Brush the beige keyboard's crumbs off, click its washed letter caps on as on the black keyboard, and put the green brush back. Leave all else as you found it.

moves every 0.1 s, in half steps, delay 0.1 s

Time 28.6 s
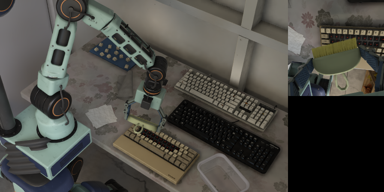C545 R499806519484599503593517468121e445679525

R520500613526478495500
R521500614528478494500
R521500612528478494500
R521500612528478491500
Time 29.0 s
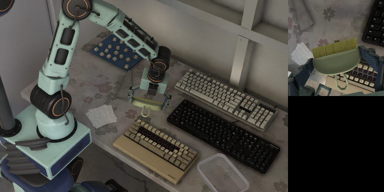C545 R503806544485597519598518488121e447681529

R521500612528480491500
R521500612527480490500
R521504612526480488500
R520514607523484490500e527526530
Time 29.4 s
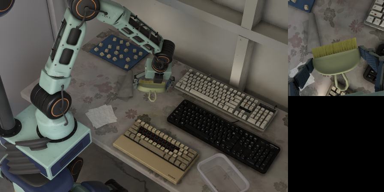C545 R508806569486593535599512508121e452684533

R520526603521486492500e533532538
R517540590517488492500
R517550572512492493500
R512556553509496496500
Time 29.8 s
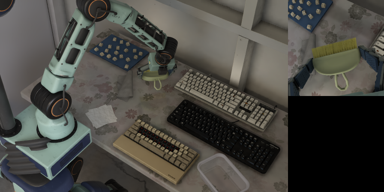C545 R512811591487588546598504521121e459690540

R508556534
R505548514503500498500
R501540502
R499528498
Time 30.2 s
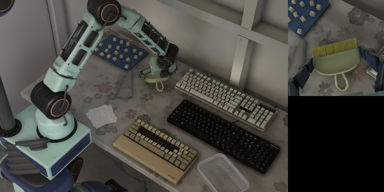C545 R514823600487586550597501524121e466698545

R500520497
R502510499
R500506500
hold
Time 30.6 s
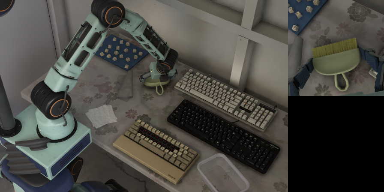C545 R514827599488586550597500523121e469700546

R500502500500500500518
hold
hold
hold
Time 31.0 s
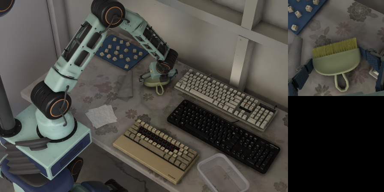C545 R514828599488586550597500523129e469700546

hold
hold
R500494497
R501486492
R505476484
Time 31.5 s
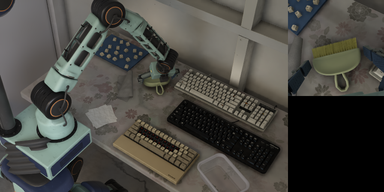C545 R514827599488586550597500523138e469700546

R510466477500502500500
R519456466497510502500
R531452452494516502500
R546456438490526503500e479480486
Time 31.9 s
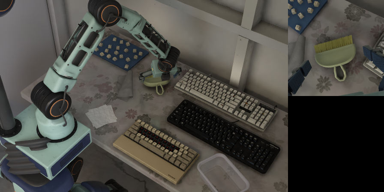C545 R516820594489586550598501520138e466696542

R560466427485536504500e484486492
R571476422485542504500e494492492
R576486415487546502500e504500495
R578496411488548501500e509506498
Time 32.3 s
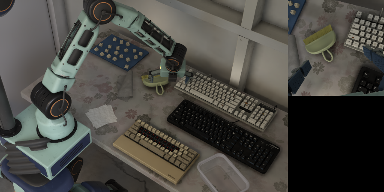C545 R526812581497590544600504499138e463692539

R577502412490548500500
R580506413490546500500
R578510414492542499500
R570514423495534496500
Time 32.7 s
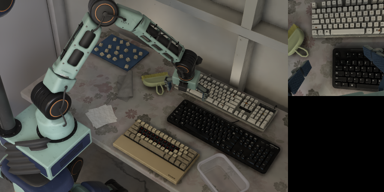C545 R546812558512593534591503459138e467695539

R560514433496526495500
R540512453498516497500
R524508472499508498500e515514504
R512504489e508508507
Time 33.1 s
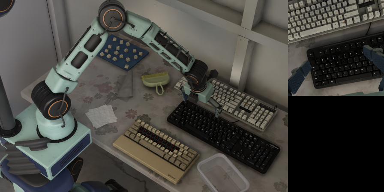C545 R558815544520594528581501441138e473699537

R503502498e501502504
R500500500e498498501
Re497498500
hold
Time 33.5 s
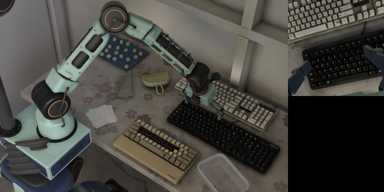C545 R560815542520594528580500440138e474700538

hold
R492492509498500501500
R481486524
R464476545496498501500
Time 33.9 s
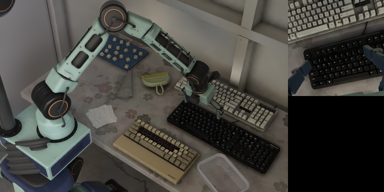C545 R559814544520594527580500440138e474699538

R450472563492496503500
R434472582492494503500
R424480592491494504500
R418488601491494504500e431488544
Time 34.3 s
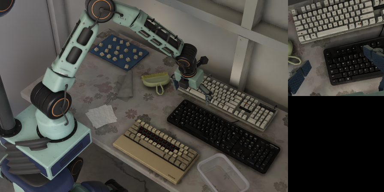C545 R547809559518596523582499443138e463694543

R420496600492494506500e438496547
R417500602492494506500
R417500600492494506500
R418500601492494506500
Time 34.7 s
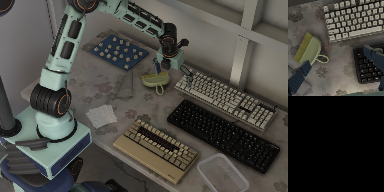C545 R529807581514597518584498446138e448692553

R418500601492494506500e448516544
R417502602492494506500
R417502602492494506500
R418500601492494506500
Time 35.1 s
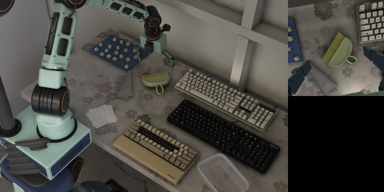C545 R511807604509599512587498450138e436695562

R417500602492494506500
R418502601492494506500e462538543
R418500601492494506500e466544545
R417500602494494505500e474546542
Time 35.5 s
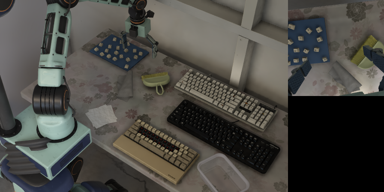C545 R493807627505600505589498454138e427702571

R420500600495494506500e482548539
R429502588496496505500
R439502576498498504500
R455500556500498503500
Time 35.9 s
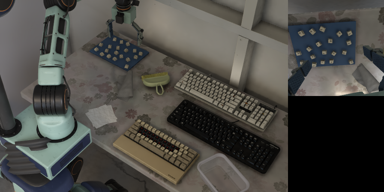C545 R478808645501600501590499457138e423712580

R474500535
R489500516
hold
hold
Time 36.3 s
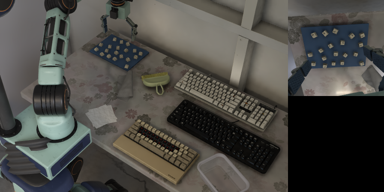C545 R470808654500600500591500458138e422717583

hold
hold
R508504494500498500460
R520508487500498500460
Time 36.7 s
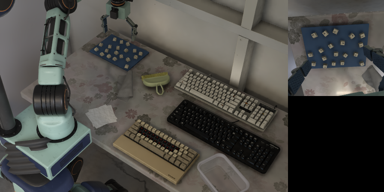C545 R471808654500600501591500458138e422717583

R538516477500496500460
R550524467500494500460
R560532460500494500460
R562536459500494500460e528506501
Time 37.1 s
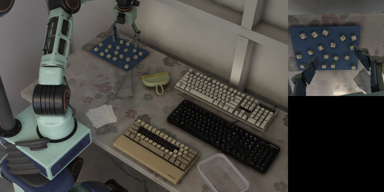C545 R480812648500600500592500461092e426717582

R552534466500494500460
R538530477500496500460
R519522488500498500467
R506516495
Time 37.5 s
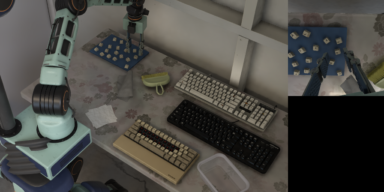C545 R490819641500600500593500464034e432718582

R500508500
R500502500
hold
hold
R500502500499502498500
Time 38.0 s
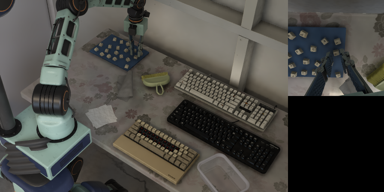C545 R490821641500600500593500464023e432719583

R499506498500504500500
R499510498500504500500
R502512499500504500500
R500510500
